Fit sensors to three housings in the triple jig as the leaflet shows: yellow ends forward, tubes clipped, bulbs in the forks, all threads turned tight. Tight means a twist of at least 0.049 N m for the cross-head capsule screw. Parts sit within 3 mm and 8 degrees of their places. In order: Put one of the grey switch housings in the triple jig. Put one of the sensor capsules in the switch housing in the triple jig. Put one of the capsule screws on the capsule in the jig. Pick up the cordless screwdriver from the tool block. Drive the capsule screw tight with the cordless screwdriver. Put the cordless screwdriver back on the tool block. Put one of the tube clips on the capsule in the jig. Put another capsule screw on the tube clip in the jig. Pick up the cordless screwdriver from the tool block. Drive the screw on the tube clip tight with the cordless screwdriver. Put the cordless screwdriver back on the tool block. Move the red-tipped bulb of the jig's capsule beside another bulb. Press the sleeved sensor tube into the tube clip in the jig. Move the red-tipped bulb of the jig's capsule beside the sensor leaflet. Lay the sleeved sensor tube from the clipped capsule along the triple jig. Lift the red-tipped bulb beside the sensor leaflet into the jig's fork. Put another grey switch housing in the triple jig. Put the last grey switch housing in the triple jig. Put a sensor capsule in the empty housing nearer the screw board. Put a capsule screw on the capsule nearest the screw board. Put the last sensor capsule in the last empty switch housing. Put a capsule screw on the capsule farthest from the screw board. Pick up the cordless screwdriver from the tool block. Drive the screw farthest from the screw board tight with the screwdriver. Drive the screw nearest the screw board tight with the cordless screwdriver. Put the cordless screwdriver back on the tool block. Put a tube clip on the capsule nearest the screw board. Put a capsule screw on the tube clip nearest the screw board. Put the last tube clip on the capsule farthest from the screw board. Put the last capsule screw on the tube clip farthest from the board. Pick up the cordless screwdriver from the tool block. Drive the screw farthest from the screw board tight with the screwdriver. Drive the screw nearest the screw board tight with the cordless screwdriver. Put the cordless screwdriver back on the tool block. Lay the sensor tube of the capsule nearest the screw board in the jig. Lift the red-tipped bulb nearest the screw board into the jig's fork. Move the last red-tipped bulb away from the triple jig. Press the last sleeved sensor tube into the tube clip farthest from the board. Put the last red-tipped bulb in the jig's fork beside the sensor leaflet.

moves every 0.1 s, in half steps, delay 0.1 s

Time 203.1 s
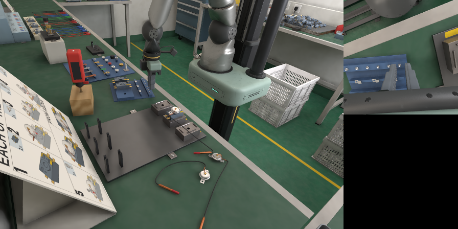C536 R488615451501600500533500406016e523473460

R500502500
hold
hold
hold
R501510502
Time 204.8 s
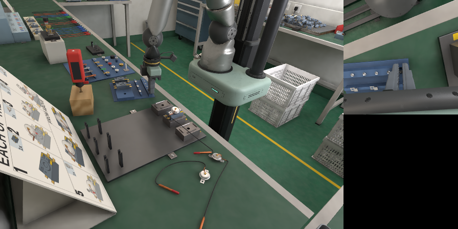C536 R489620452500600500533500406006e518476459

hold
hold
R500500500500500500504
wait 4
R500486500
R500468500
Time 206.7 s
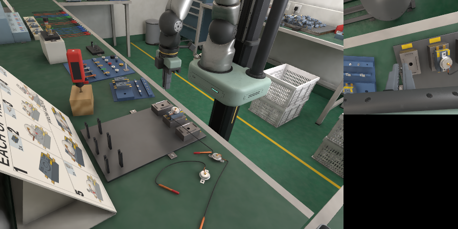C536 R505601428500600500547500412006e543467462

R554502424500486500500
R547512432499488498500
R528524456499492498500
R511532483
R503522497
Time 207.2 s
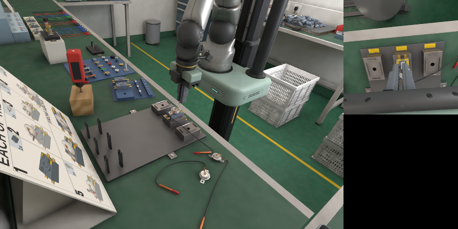C536 R518603410500600501557501418006e545469452

hold
hold
hold
hold
hold
R499506498
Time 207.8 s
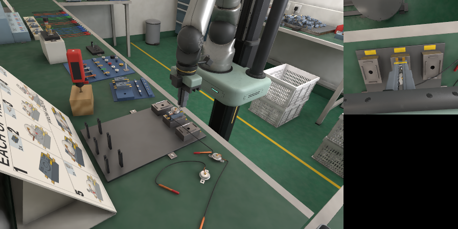C536 R519606410500600500557500418006e544470450

R497514500
R498516501
R501514502
hold
hold
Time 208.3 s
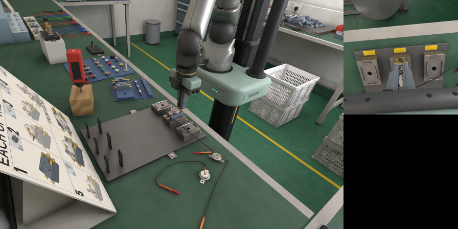C536 R518608409500600500557500418006e543471448

R500504500
R501498502
R501500502
R501504502
hold
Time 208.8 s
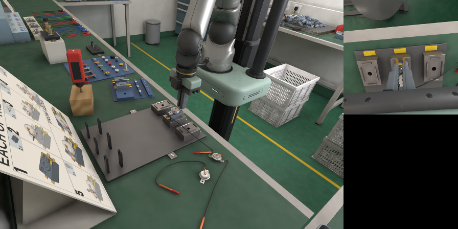C536 R519608410500600500557500418006e543471448

hold
hold
hold
R500494500
R500490500
R500488500
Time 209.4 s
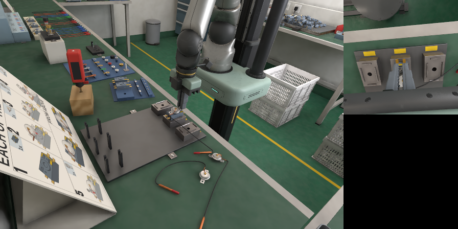C536 R519608410500600500557500418006e543471448

R500490500
R500494500
hold
hold
R499506498
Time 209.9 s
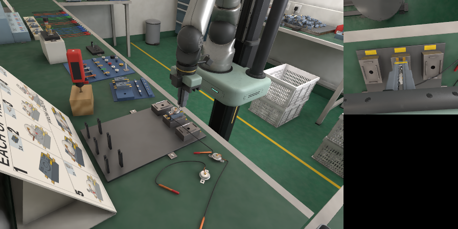C536 R519606410500600500557500418006e544470450

R497514497
R497516497e499508480
R499512498
R500508500
hold
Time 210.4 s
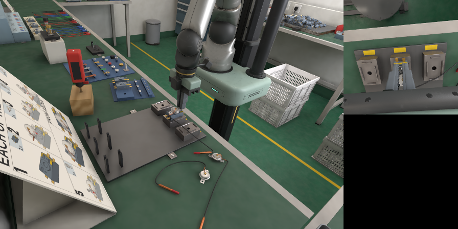C536 R518608409500600500557500418006e544471447

hold
R500504500
R501500502
R501504502
R501508502
hold
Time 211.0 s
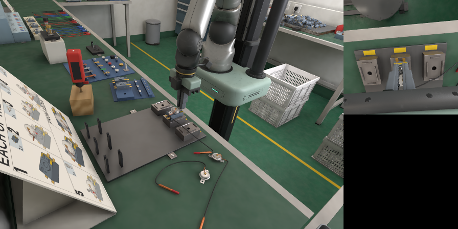C536 R518608409500600500557500418006e544471447

hold
R500504500
R502500499
R502504499
R500508500
R500508500
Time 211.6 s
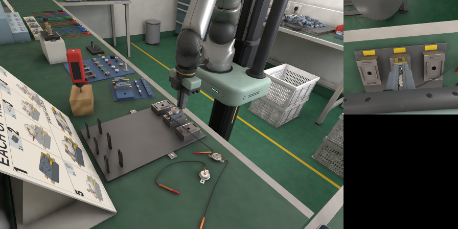C536 R518608409500600500557500418006e544471447

hold
hold
R498502501
R498500501
R498504501
R498508501
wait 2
R500504503
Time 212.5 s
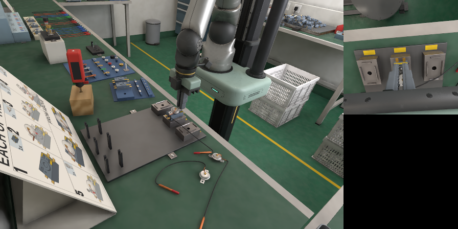C536 R518608409500600500557500418006e544471447

R500500503
R500504503
R498508501
hold
hold
R500504500
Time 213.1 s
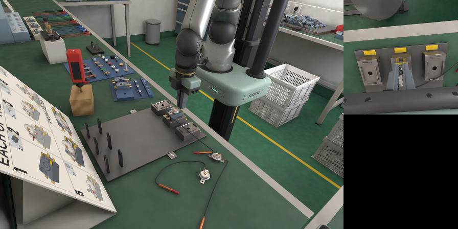C536 R518608410500600500557500418006e544471448

R502500499
R502504499
R502508499
R502508499
hold
hold
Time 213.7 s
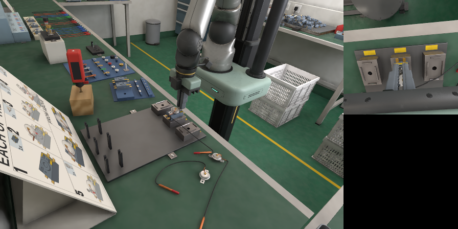C536 R518608410500600500557500418006e544471447

R502502499
R502496499
R503492497
R502490499
R500494500
R500498500
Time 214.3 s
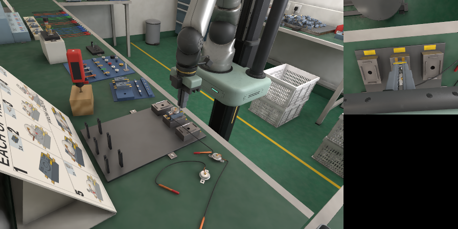C536 R519606409500600500557500418006e545471449

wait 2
R500504500
R500508503
R500508503
R501508502
R500510500
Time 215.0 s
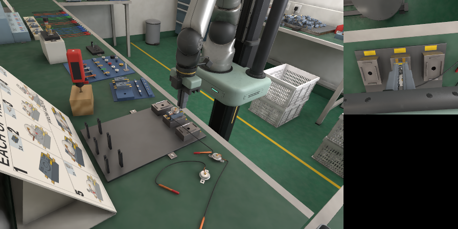C536 R519607410500600500557500418006e544471448

R500508500
R500504500
hold
hold
hold
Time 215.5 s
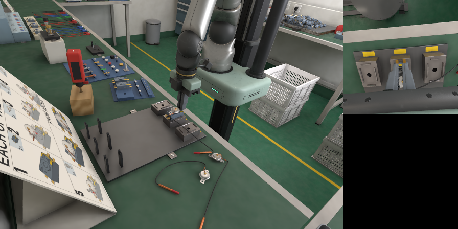C536 R519609410500600500557500418006e544472447

R500500500500500500510
R500500500500500500509
hold
hold
R500496500
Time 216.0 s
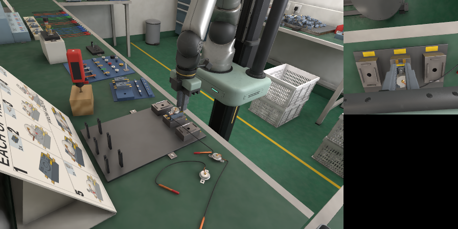C536 R519609410500600500557500418015e544472447

R500480500
R492460499500498500500
R462450495500486500500
R433448491500474500500
R413452489500468500500
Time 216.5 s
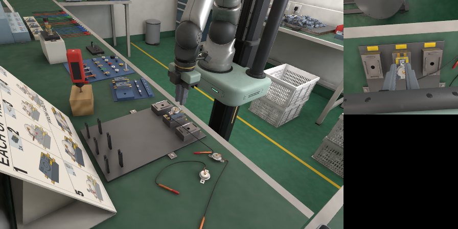C536 R515601409500600500561500421015e545469452

R404456489500466500500
R402460488500466500500
R402458488500464500540
R402458488501464502540
R403458487501464502540
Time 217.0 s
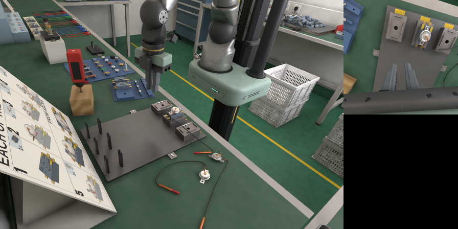C536 R489588406501600500583499445017e537470454

R404460489500464500514
R403458490500466500500
R402458496498466501500
R403458503498464501500
R405458517500464500500
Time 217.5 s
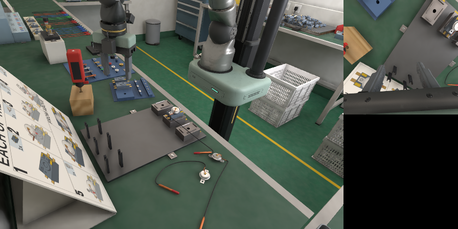C536 R462577403500600500597500476062e525475452

R409460529500464500500
R415460545498466501500
R418462555498468501500
R422462560501468502500
R430468556501470502500
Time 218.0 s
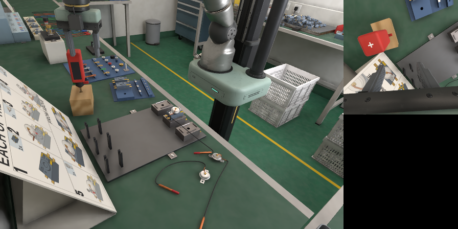C536 R437565412500600500600500509062e512480456

R451488541498480501500
R471508524500490500500
R486510509500496500500
R496504501500498500500
hold
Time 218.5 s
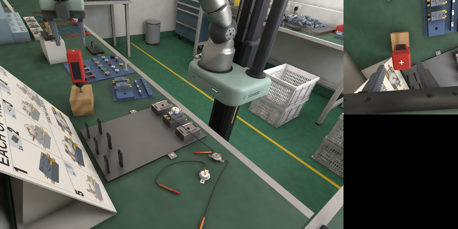C536 R425563422500600500597500526062e505484459

hold
R501522502
R503544503
R501562504
R502568506e491512489
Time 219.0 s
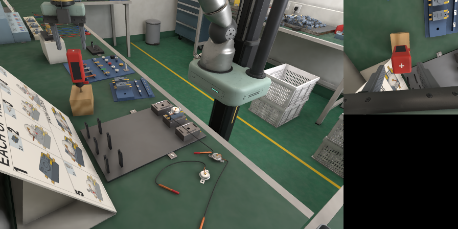C536 R426567422500600500596500526062e504485459

R501564504
R501556502
R500546503
R500540500
R500524500
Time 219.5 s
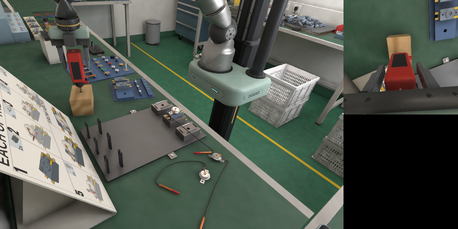C536 R426584423500600500596500526062e501488457

hold
R500500500500502500500
R499500498500502500460
R500500500500500500460
R501500502500500500463
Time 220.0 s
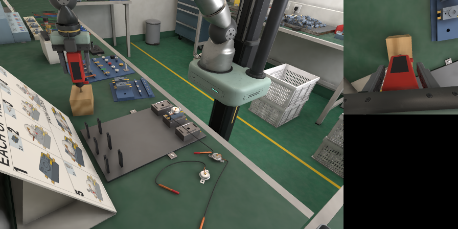C536 R426587423500600500597500525057e500489456

R503500500500500500500
hold
hold
R500478500
R500454500
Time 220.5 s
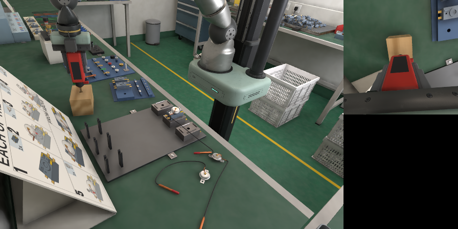C536 R426587423499600500597501525042e501489456

R500430500
R502418499
R503410500
R510414499
R542448494500506500500
